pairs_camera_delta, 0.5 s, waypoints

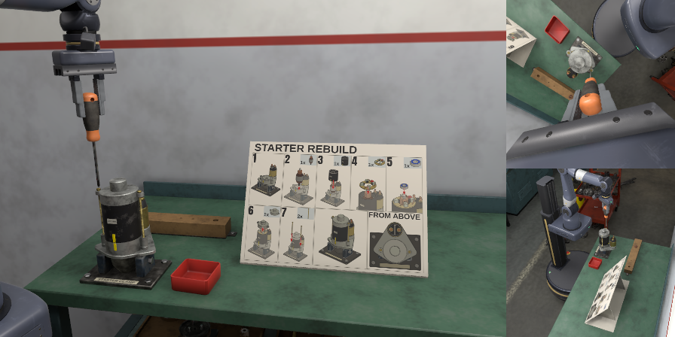R -337 -121 903, 1 96 27, -72 20 -67, 31. Camera 495, -2 -96 -27

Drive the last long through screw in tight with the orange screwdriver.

position x=+0 y=-1 z=+4 rotation rx=-1.0 ry=-65.1 rz=-18.5 grip=-9
